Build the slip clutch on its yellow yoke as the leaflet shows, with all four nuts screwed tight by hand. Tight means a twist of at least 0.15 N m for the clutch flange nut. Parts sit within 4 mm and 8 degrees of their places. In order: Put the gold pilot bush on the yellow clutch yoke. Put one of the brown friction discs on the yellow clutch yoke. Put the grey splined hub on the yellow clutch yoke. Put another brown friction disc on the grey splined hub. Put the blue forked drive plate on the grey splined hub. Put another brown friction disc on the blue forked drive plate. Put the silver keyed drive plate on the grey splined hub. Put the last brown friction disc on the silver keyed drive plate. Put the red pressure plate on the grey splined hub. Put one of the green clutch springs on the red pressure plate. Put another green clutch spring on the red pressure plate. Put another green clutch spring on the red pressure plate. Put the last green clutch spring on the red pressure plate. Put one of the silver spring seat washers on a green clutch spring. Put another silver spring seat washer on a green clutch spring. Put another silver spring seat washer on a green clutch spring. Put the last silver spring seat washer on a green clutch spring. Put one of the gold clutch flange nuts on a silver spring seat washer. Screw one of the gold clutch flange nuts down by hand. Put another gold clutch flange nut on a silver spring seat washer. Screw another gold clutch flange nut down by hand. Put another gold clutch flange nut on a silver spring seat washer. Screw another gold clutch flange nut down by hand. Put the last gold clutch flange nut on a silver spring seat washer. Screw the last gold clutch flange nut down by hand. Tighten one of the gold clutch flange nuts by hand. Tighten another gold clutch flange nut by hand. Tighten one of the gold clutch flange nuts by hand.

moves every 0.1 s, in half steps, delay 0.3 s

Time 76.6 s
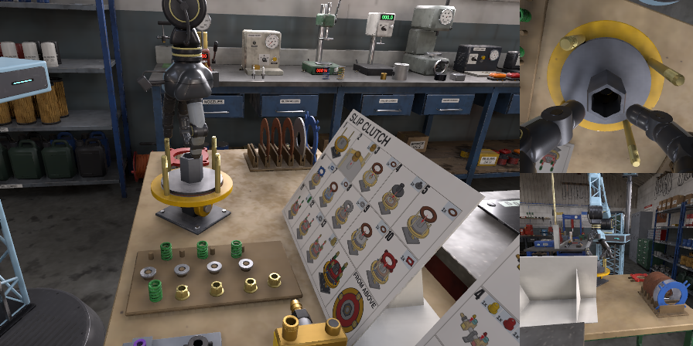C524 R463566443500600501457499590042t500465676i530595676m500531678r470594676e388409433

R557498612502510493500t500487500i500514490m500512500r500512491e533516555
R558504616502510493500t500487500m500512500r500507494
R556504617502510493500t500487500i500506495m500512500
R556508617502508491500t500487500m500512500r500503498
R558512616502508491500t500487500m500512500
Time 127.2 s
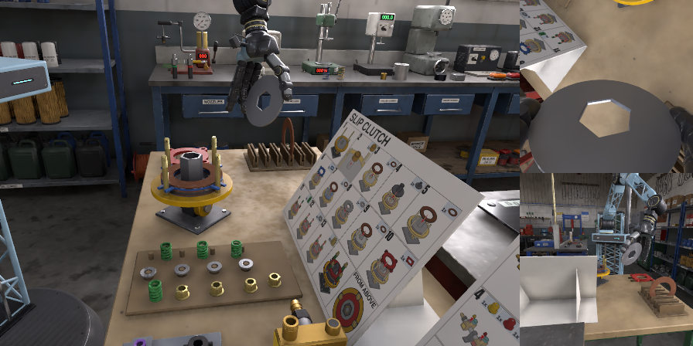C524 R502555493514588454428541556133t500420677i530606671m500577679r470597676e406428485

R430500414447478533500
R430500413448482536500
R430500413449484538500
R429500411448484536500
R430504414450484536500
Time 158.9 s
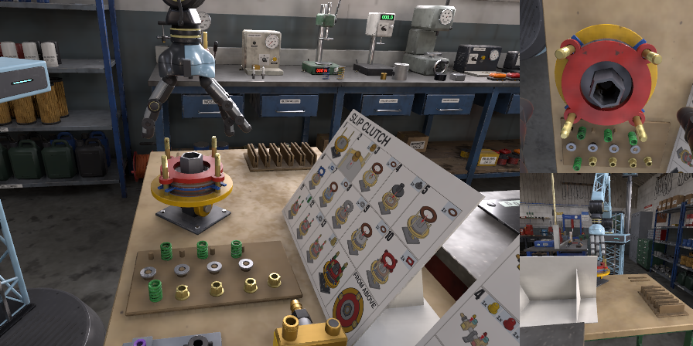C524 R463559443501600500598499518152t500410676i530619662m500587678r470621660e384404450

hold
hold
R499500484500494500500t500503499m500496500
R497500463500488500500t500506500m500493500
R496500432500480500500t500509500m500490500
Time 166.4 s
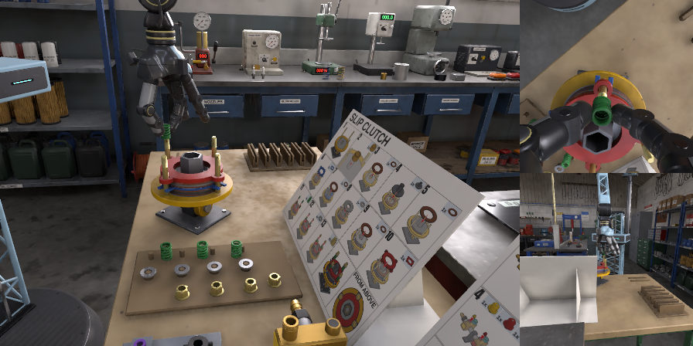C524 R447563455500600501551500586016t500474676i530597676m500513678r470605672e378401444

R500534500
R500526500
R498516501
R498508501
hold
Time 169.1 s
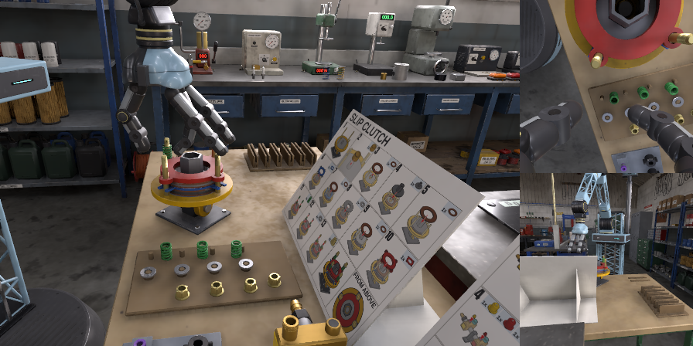C524 R454559413500600500598500481046t500463676i530624657m500533678r470622659e381404438

R505588474498572501500r500503497e568554503
R505588474498566499500e564556497
R502584480499550498500e555552494
R501574489499534498500e545546491
R500554494499518498500
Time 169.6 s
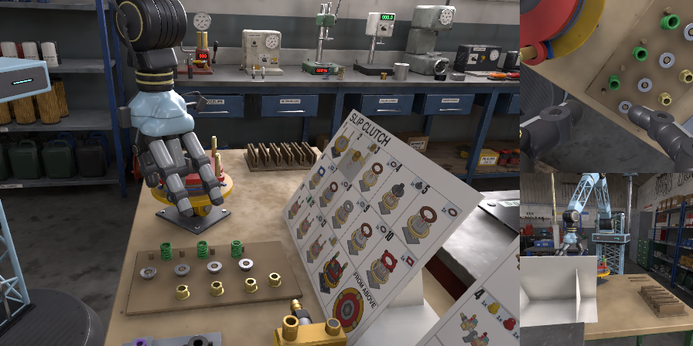C524 R456576401499600500564501423045t500464676i530624657m500533678r470625656e397415437

R499534498
R498514501
hold
hold
R500500500
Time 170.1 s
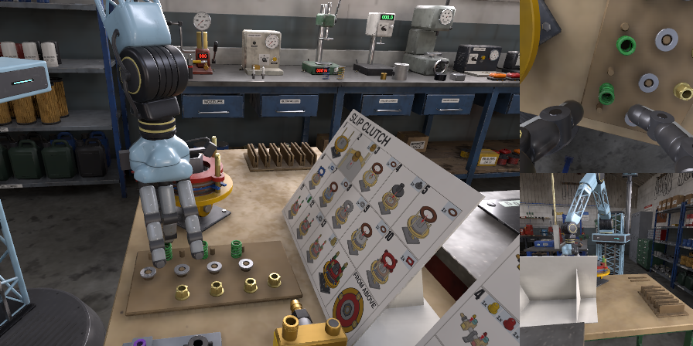C524 R457593398500600500540500408045t500464676i530624657m500533678r470625657e407426435

R500502500t500502500m500497500
R500508500t500506500m500494500
R500516500
R499526498t500506500m500494500
R499534498t500505500m500494500
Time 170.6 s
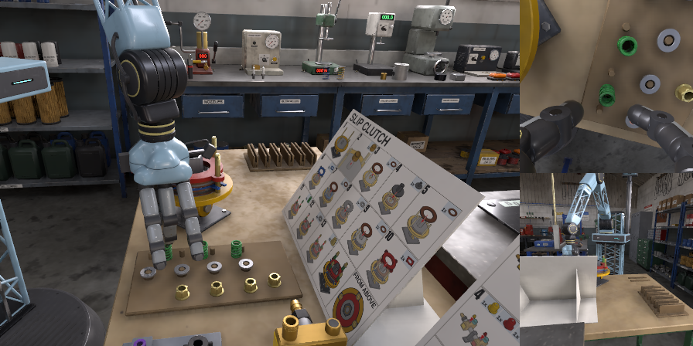C524 R457594398500600500540500409044t500465676i530624657m500532678r470625657e407426435

R501536498t500505500m500494500
R501534498t500505500m500494500
R500526500t500505500m500494500
R500516500t500505500m500494500
Rt500505500m500494500
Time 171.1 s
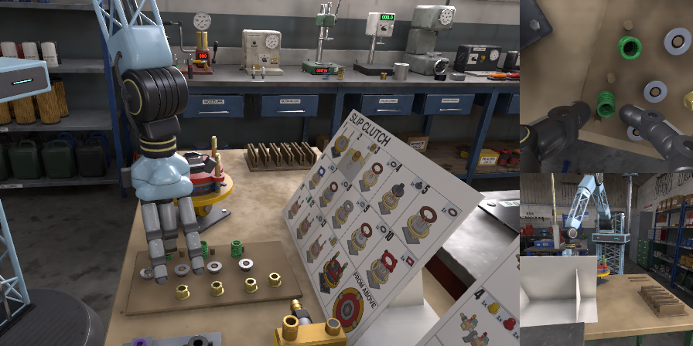C524 R457601397500600500540500409027t500473676i530624657m500523678r470625656e411431432

R500502500t500501500m500498500
Rt500503499i500499501m500494498r500498502
Rt500506498i500495505m500490496r500493506
Rt500508497i500493506m500487495
Ri500493506m500488495r500492506
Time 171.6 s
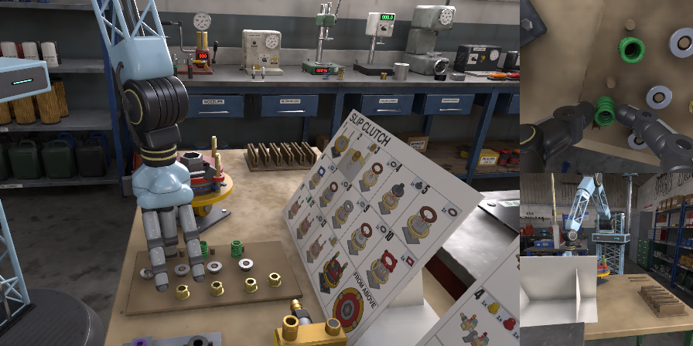C524 R457604397500600500541500409018t500477676i530624657m500518679r470625657e413433431

R500492500t500509497i500492506m500487495r500492506
R500480500i500492506r500492506
R501456502i500492506r500492505
R501432504i500492505r500492505
R505408509i500492505r500492505
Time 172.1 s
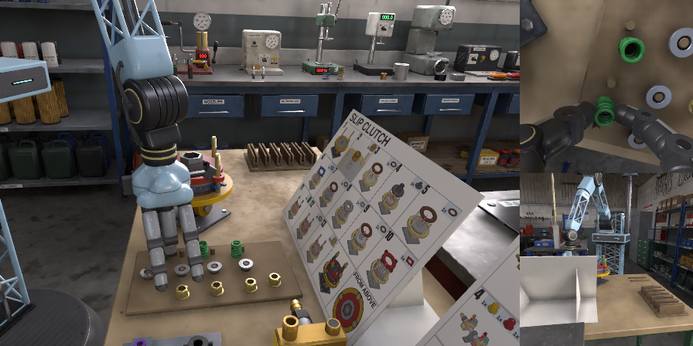C524 R457603397500600500541500409016t500478676i530616664m500517678r470615665e412433431

R509392516i500493504r500492505
R516380525i500493504r500492505
R519374528499502502500i500494503r500493504
R524382537
R530398550i500496502
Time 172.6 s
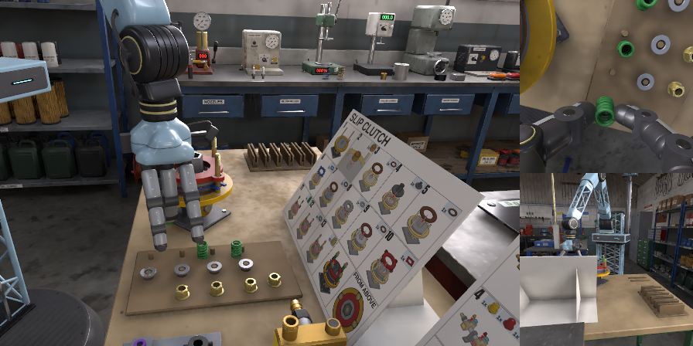C524 R459582400501600500540500409015t500478676i530604672m500517678r470603673e403421438

R544424568
R556452588i500496501r500499500
R562478596
R559492593500502500500
R547500574i500499500r500498501
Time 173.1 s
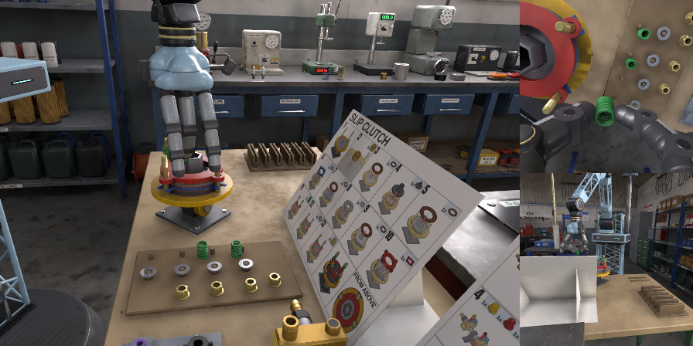C524 R467556413500600500539500408015t500478676i530598675m500517678r470597676e390409450

R529504548
R515506523
hold
R500500500
hold
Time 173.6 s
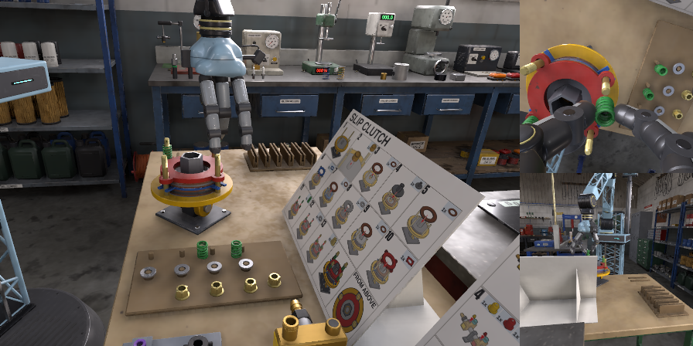C524 R479555432500600499539499408015t500478676i530594676m500517678r470595676e394412461

hold
R499504498
R499508498
R499516498
R499522498
R499524498
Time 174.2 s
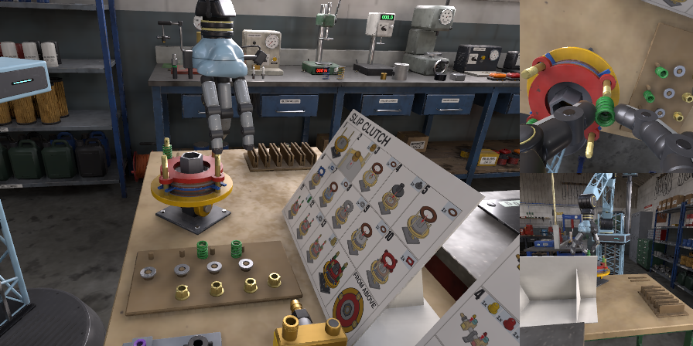C524 R479555432500600499539499408015t500478676i530594676m500517678r470595677e394412461

R501524498
R499526498
R500530500
R500534500
R500538500
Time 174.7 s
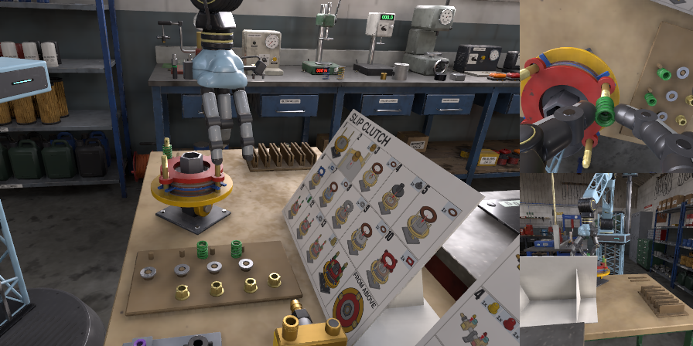C524 R479561431500600500539499408015t500478676i530594676m500517678r470595677e397415460

R500536500
R498534501
R500526500
R500516500
R500506500
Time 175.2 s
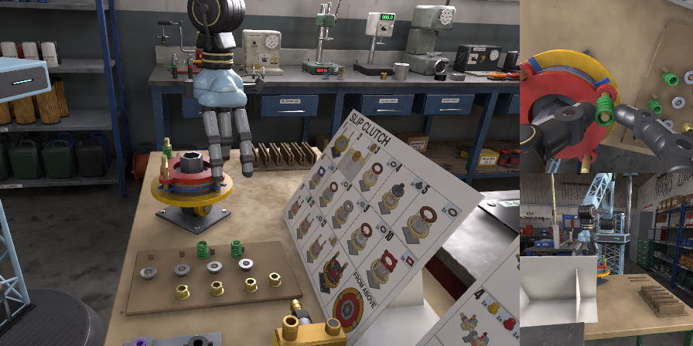C524 R479570431500600500539500408015t500478676i530594676m500517678r470595677e402419460

hold
hold
R500498500t500506498m500490496
R500494500t500502499m500497499
R499484498t500499500m500501500
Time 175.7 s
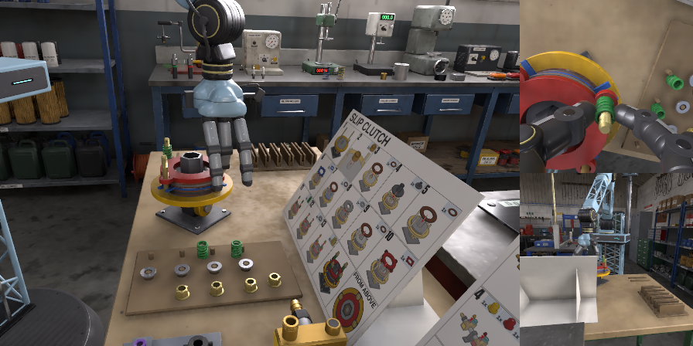C524 R479574431500600499539499408015t500478676i530594676m500517678r470595677e404421459

R499472498
R498452494t500499500e479480506
R498438488t500499500m500501500
R495442464501498502500t500497500i500504498m500503500r500504498
R492456438t500493500i500512494m500508500r500512493
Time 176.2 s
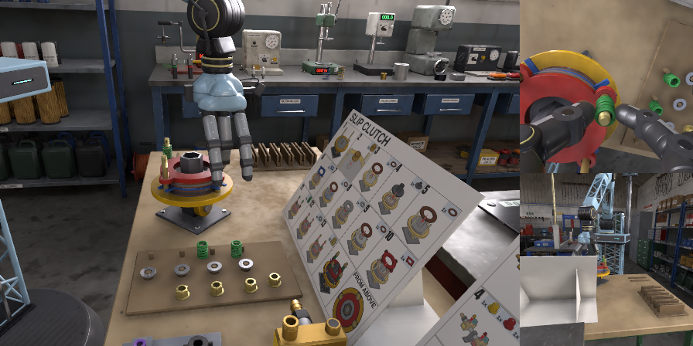C524 R479570431500600500539499408019t500477676i530594676m500519679r470595677e402419459

R487484410501498502500t500490500i500516491m500511500r500517491
R485510400500496500500t500489500i500521488m500512500r500519488
R486544410i500515491r500516489
R489572428500496500500t500497500i500511492r500512491
R491596450i500507494r500509493
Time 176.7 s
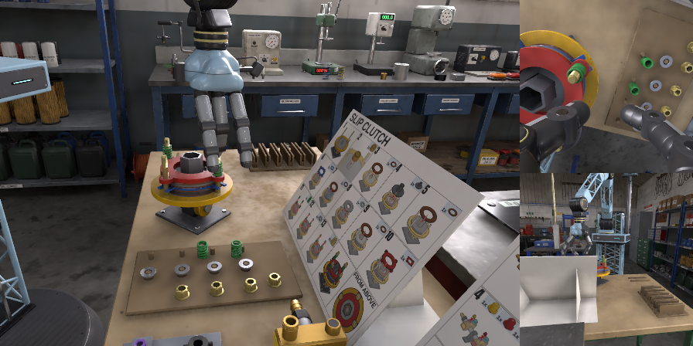C524 R477559417500600500540500408034t500469676i530606670m500527679r470608670e397414455

R493606464500498500500i500506495
R495602476r500502498
R497590484499498498500i500502498
R500562492r500501499
R499536498r500503497
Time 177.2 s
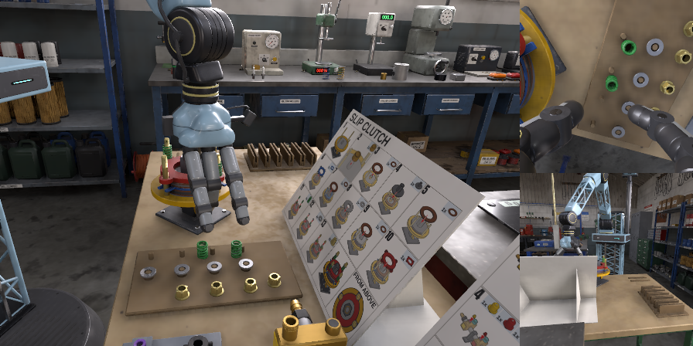C524 R474581402499600500543501410045t500464676i530624658m500533679r470624658e407424442

R500514500
hold
hold
R500500500
hold
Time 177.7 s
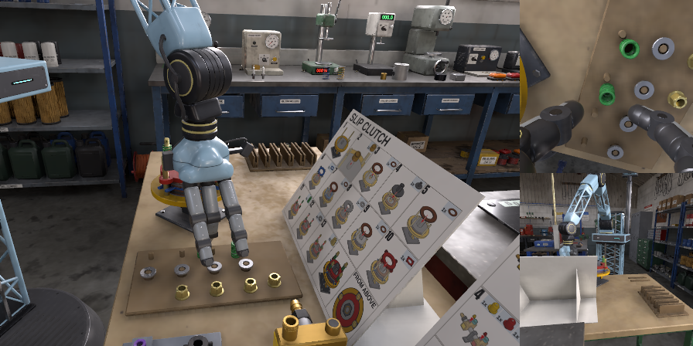C524 R474593400500600500544500410045t500464676i530624657m500533679r470623659e413433438

hold
hold
R501500502
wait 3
R499508498t500502500m500497500r500502498
R499516498t500505500m500494500
R499528498502500499500t500505500
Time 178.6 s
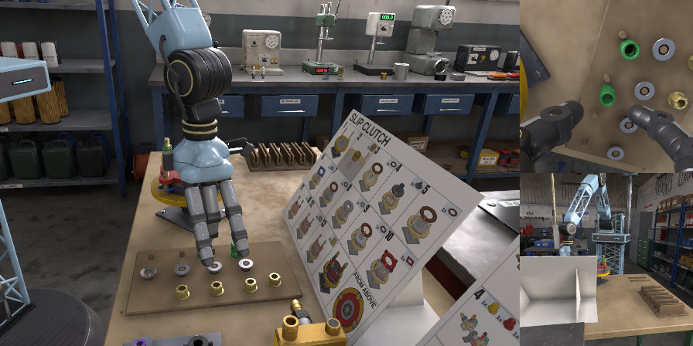C524 R474593400500600500543500410045t500464676i530624657m500533679r470622659e414433438

R501534498t500505500m500494500
R499538496t500505500m500494500
R499534498t500505500m500494500
R500526500t500505500m500494500
R500514500t500505500m500494500
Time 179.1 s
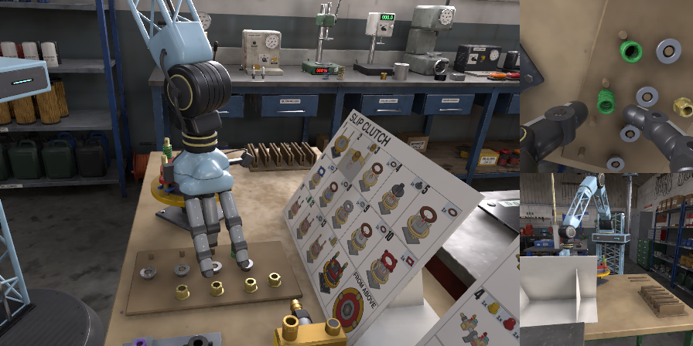C524 R475599400500600501543501410034t500469676i530624657m500527679r470621660e416436436

R498508501t500505500m500494500
Rt500505500m500494499
R500500500t500505500m500493499
Rt500502499m500496498
R500498500t500504498i500497503m500492497r500501499
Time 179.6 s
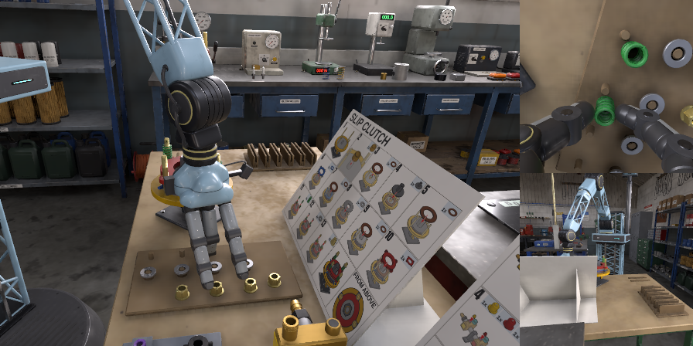C524 R474604400500600501544501410019t500476676i530624657m500518679r470621660e418440435

R500488500t500507497i500493506m500488495r500497503
R500472500t500508497i500493506m500487495r500493506
R498446501i500492506r500492506
R496424501i500492506r500492506
R492402507i500492506r500493505
R489390512i500492505r500493505
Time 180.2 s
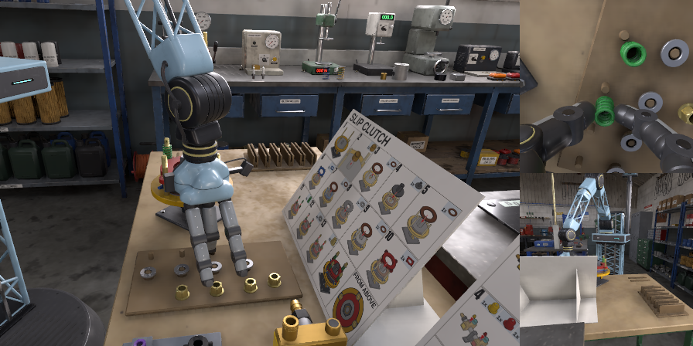C524 R474602400500600501543501410015t500478676i530619661m500517678r470618663e417438435

R486382517501502502500i500492505r500495503
R483380520i500492505r500498501
R476388530501502502500i500492505
R465404542i500492504r500497501e432438545
R449432559499502502500e433444549
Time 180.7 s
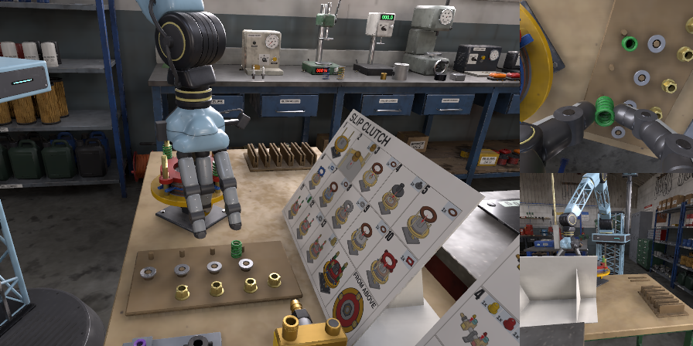C524 R472577402501600501543500410015t500478676i530608669m500516678r470607671e404422441

R436456573499502502500i500496502r500495503e434450545
R434478578501502502500i500496502r500494503
R440492570
R457502551
R475506528r500497501
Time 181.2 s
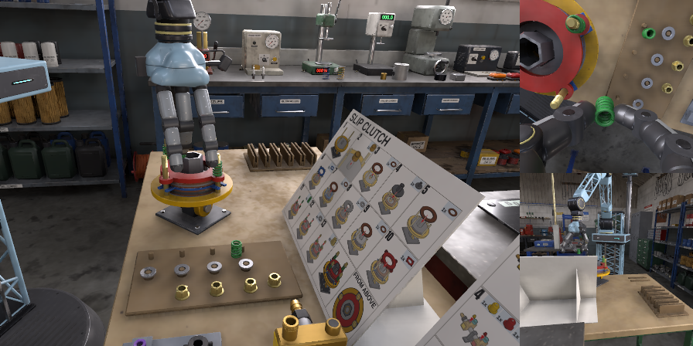C524 R462555414501600500541500409015t500478676i530598675m500516678r470603672e386406452

R491506511r500497501
R499502502
hold
hold
R500504500
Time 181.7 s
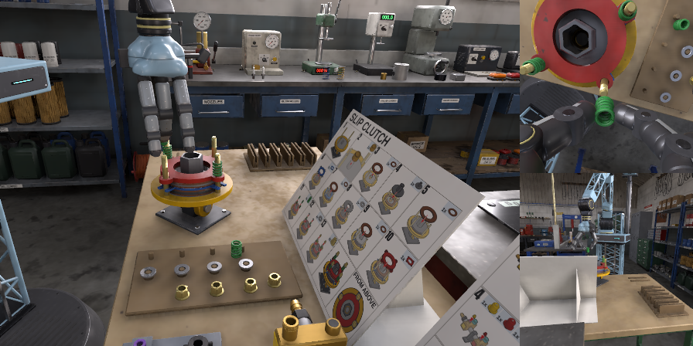C524 R452555426500600500541500409015t500478676i530595676m500516678r470596676e379401456

R500510500
R498518501
R498522501
R498524501
R501524502
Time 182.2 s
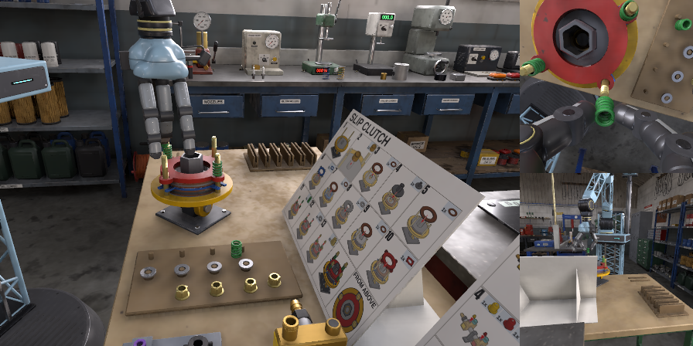C524 R452556426500600501541501409015t500478676i530595676m500516678r470595676e380401456

R501528502
R500530500
R500534500
R500538500
R498540499
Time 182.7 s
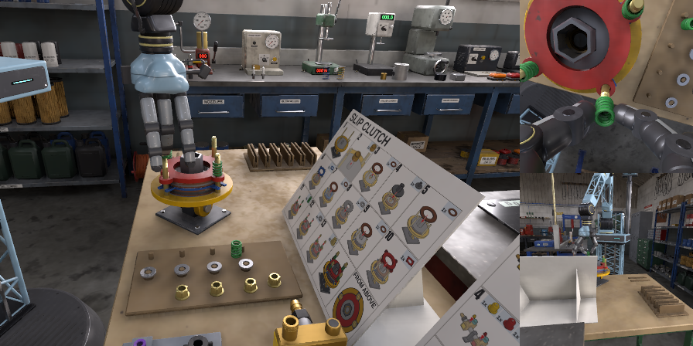C524 R452563426500600501541501409015t500478676i530595676m500516678r470595676e384404456

R499534498
R500524500
R500516500
R500508500
hold
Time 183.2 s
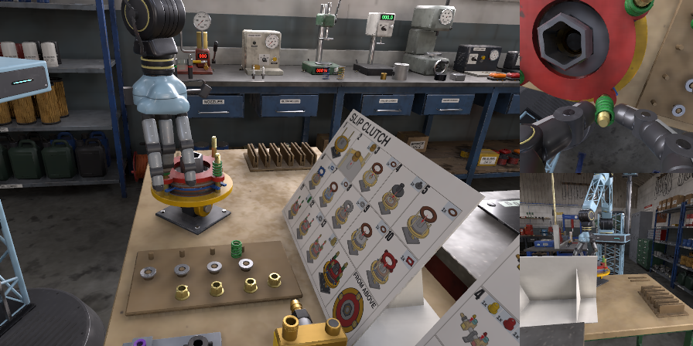C524 R452572426500600501541501409015t500478676i530595676m500516678r470595676e390409454

hold
R500498500t500504499m500494498
R500496500t500499500m500499500
R500486500m500501500
R499472498t500499500
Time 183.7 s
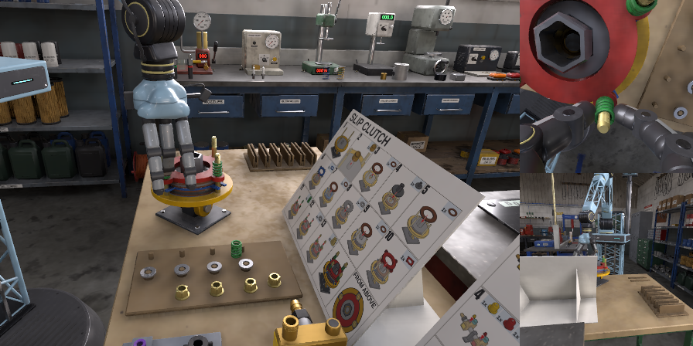C524 R452574426500600501541501409015t500478676i530595676m500516678r470595676e392410454

R501452498t500499500m500501500
R509440495500496500500t500499500
R528442483500490500500t500495500i500502499m500505500r500502499
R549454469500482500500t500492500i500516492m500510500r500515492
R575474450500474500500t500489500i500520488m500513500r500520489
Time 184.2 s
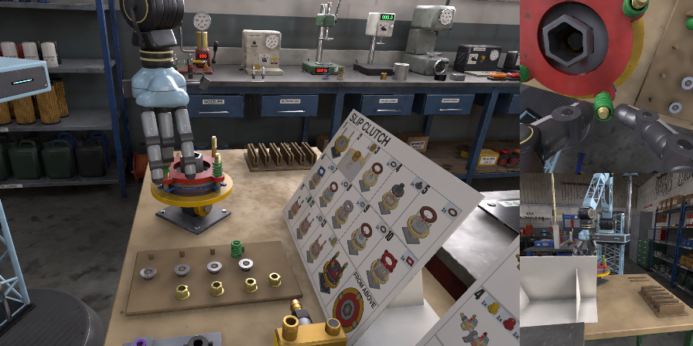C524 R452567426500600501541501409019t500476676i530595676m500518678r470595676e388407455

R593492441500470500500t500490500i500521486m500512500r500520488
R597512440500468500500t500494500i500514489r500515489
R591528441500466500500t500498500i500511491r500510492
R575552450500466500500i500507494r500507494
R565576458499468498500
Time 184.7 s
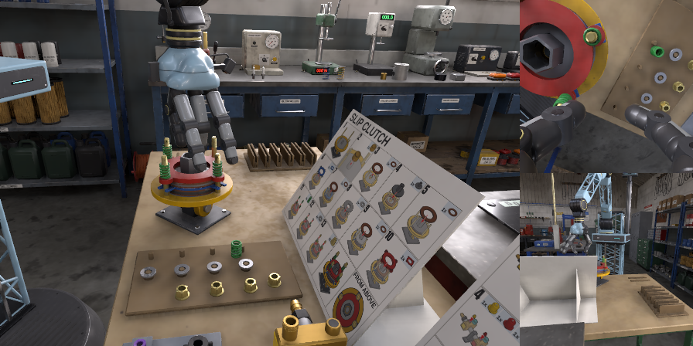C524 R469559415500600501559501419043t500465676i530615665m500531679r470615665e390409450

R553596467499470498500r500502498
R544602472499472496500
R532598480499478496500
R521584487499484498500
R511560495
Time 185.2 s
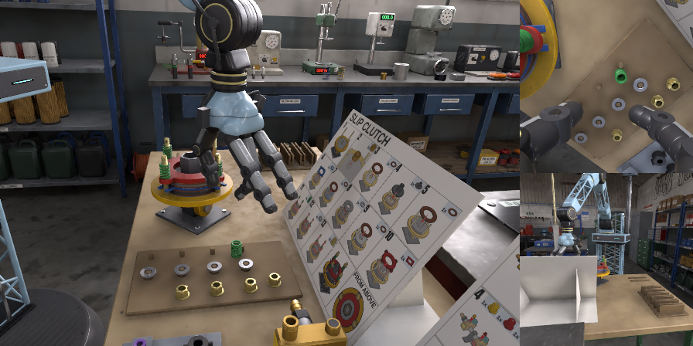C524 R487576404498600500580502439046t500464676i530624657m500534679r470624658e408426439

R501536498
R498516501
R498506501499500498500
hold
hold
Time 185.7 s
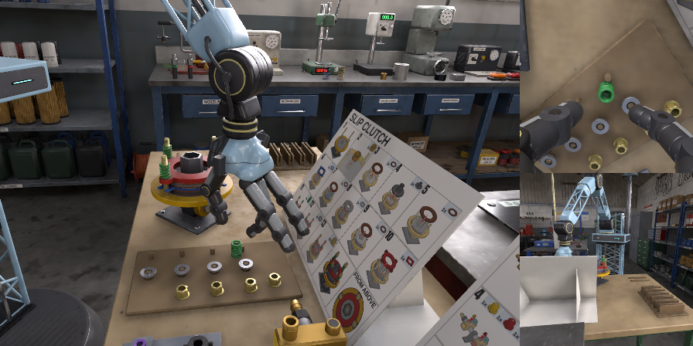C524 R491592401499600500585501447046t500464676i530624657m500534679r470625657e417439433

R500506500t500502500m500497500
R501516502t500505500m500494500
R501530502501498498500t500505500
R502536501t500505500m500494500
R500538500t500505500m500494500
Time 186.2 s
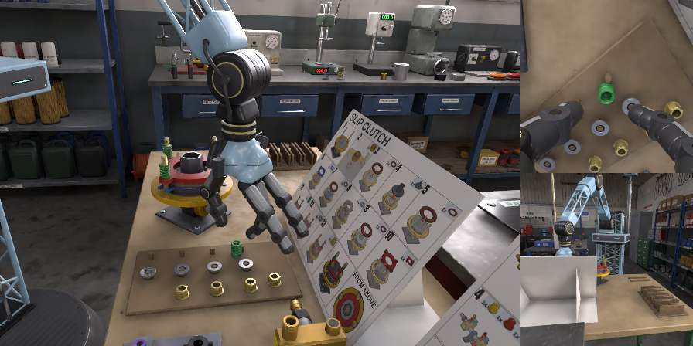C524 R491594401500600500585500448045t500464676i530624657m500533679r470625657e418440433

R501536502t500505500m500494500
R500526500t500505500m500494500
R499514498t500505500m500494500
R498506501t500505500m500494500
Rt500505500m500494500
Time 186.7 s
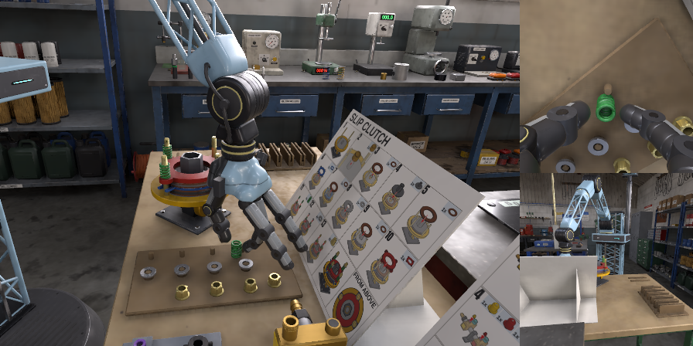C524 R491603402500600500586500448028t500472676i530624657m500524679r470625657e421445431

R500500500t500505500m500494500
Rt500501500m500497499
Rt500503499i500499502m500493497r500498502
Rt500506497i500495504m500489495r500493506
R500494500t500508497i500493506m500488495
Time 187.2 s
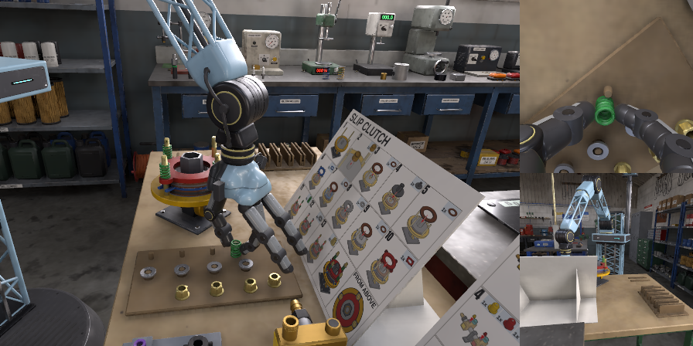C524 R491604401501600500586500448017t500477676i530624657m500517679r470625657e421446431

R500484500i500492506r500492506
R499462502t500508497i500492506m500487495r500492506
R497440505i500492506r500492506
R497418509i500492505r500492505
R494404516i500492505r500492505e464440532
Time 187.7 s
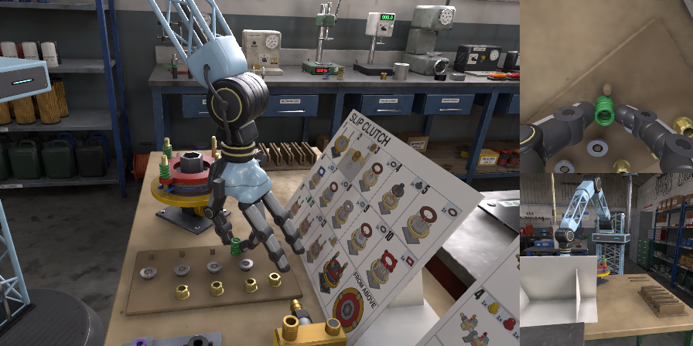C524 R491602401501600500586500448015t500477676i530617663m500516678r470617664e421446431

R492394528i500492505r500492505e458434540
R490388536501502502500i500492505r500492505e451432540
R487388541i500492505r500492504e446434537
R484394544i500492504e446438537
R482410558e449444540
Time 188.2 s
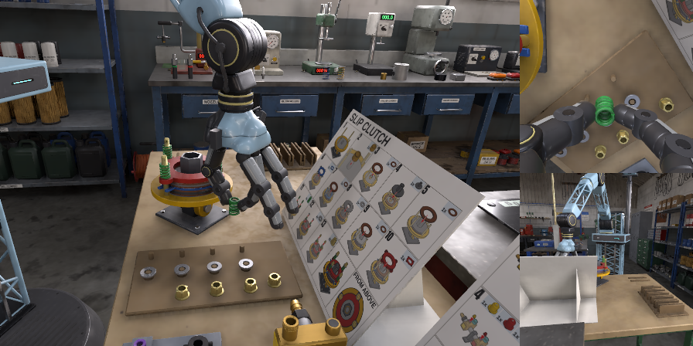C524 R490579406501600500585499448015t500478675i530605671m500516678r470605671e412432437

R477432576499502502500r500496502e454452543
R473456592i500497501e460462548
R467476606e464468553
R466488615e467472556
R464492617501502502500
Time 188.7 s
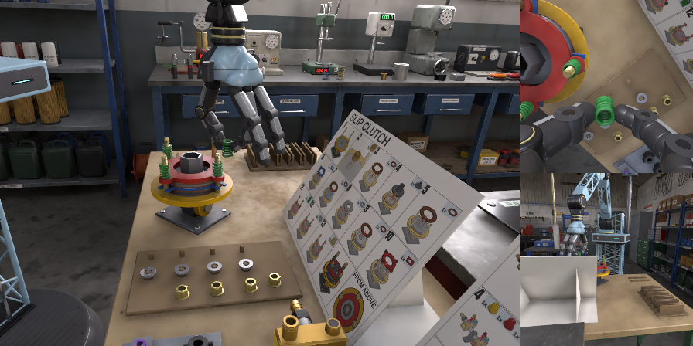C524 R485556421501600500585499447015t500478675i530596676m500516678r470597675e399416447

R468494610
R471500597
R478504571
R486506544
R494506521
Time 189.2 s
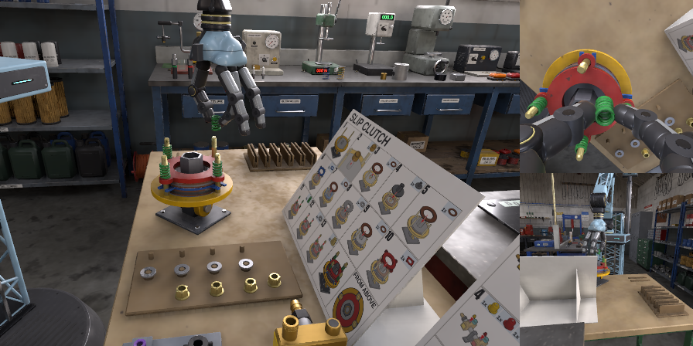C524 R477553450500600500584499446015t500478675i530594676m500516678r470595677e390409461

hold
hold
hold
R499504498
R502510499
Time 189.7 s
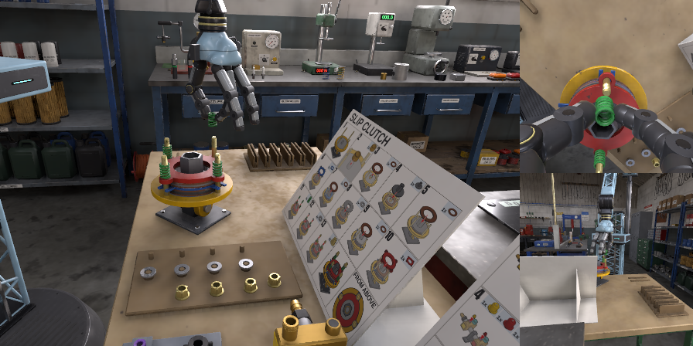C524 R474554459500600500584500446015t500478675i530594676m500516678r470595677e388408465

R504516499
R504522499
R502524499
R502524501
R501526502
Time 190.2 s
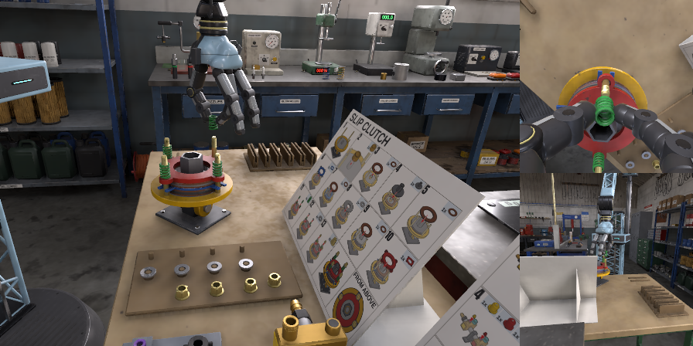C524 R475557458500600500584500446015t500478675i530594676m500516678r470595677e389409465

R500530500
R499536498
R500538500
R500538500499502498500
R500534500
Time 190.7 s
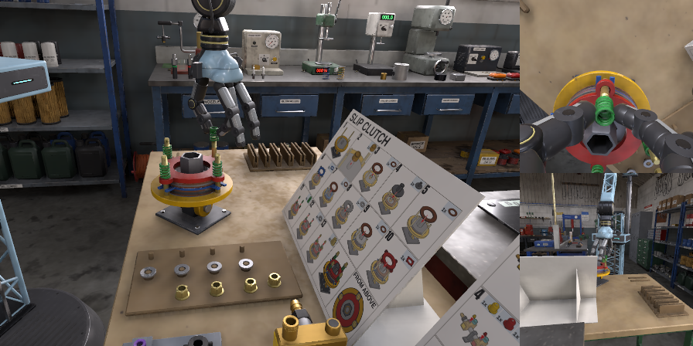C524 R475564459500600500584500446015t500478675i530594676m500516678r470595677e394412466

R499524498
R499516498
R499508498
hold
R500500500
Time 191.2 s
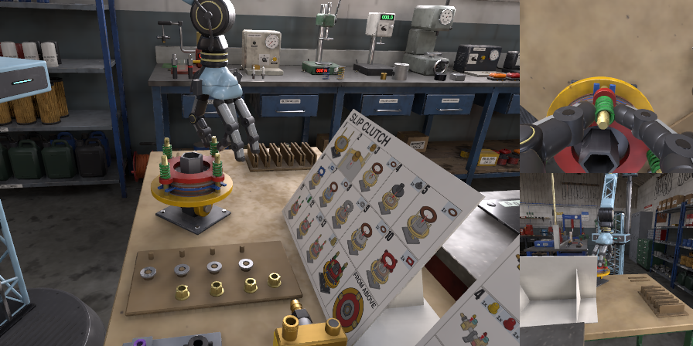C524 R475573459500600500584499445015t500478676i530594676m500516678r470595677e398416466

hold
Rt500507498m500488496
Rt500499502i500505498m500500501r500505497
Rt500473508i500514493m500527507r500515492
Rt500449507i500522487m500547506r500521487
Rt500438500i500521486m500560502r500521486
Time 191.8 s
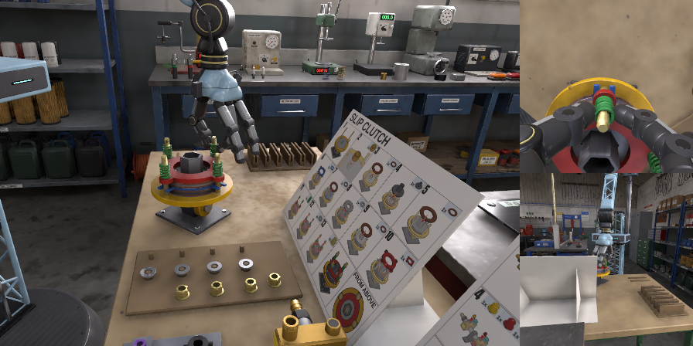C524 R475573459501600500584499445015t500478676i530594676m500516678r470595677e399416466

Rt500451494i500516489m500543496r500516489
Ri500511492m500533492r500510492
Rt500485494i500506495r500506495
Rt500492496
R500498500t500498498m500501499
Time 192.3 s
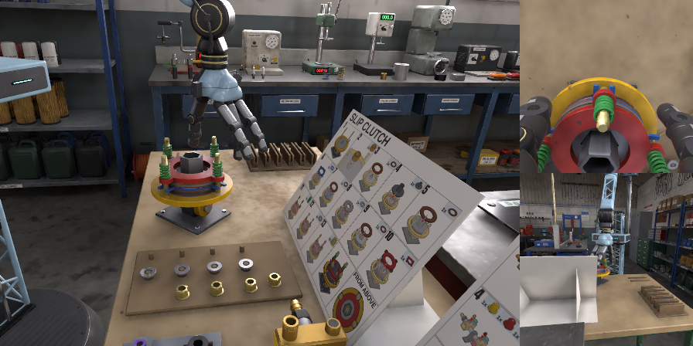C524 R475573459501600500584499445127t500422682i530618662m500573684r470618662e399416466

R500488500t500503499m500495500
R499474498t500507500m500491500
R500454494t500510500i500504496m500490500
R499440484t500511499m500490499
R496440459500504500500t500509499m500490499
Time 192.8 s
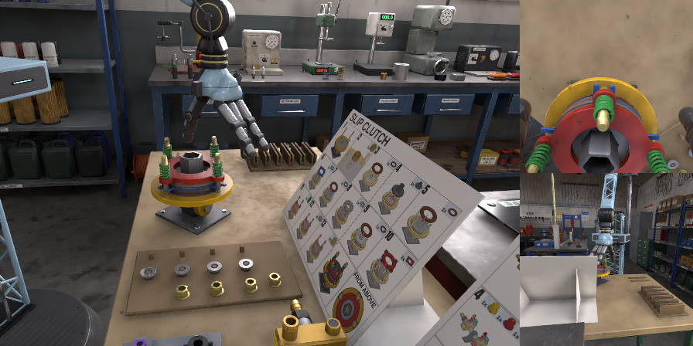C524 R475573459501600500584499445152t500410676i530621661m500587679r470624657e398416466

R492454433501506502500t500507500m500489500
R490476405501506502500t500506500m500489500
R491492386501506502500t500507500m500489500
R488498378500508500500t500508500m500489500
R488500376500508500500t500508500m500489500
